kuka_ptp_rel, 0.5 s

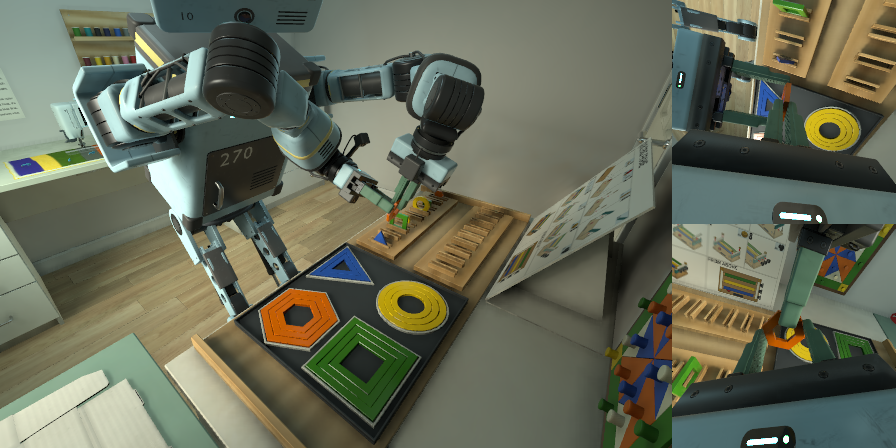R joints 138 -8 -122 115 -144 95 106, 503 50 949, 94 1 -33, 17 -87 46, 49. L joints 128 12 -98 68 118 -99 147, 521 51 969, -34 0 -94, 94 1 -34, 6. Torso joints 386. Base. Camera 790 -460 1253, -56 65 -51, 76 65 -1

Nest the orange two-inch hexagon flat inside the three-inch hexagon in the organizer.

R: PTP_REL {A1 0.08, A2 0.56, A3 -0.02, A4 0.50, A5 0.51, A6 -0.74, A7 0.05}
R: GRIP(43.4)
L: PTP_REL {A1 0.29, A2 -0.17, A3 0.18, A4 -0.56, A5 0.11, A6 -0.55, A7 -0.47}
L: GRIP(19.6)
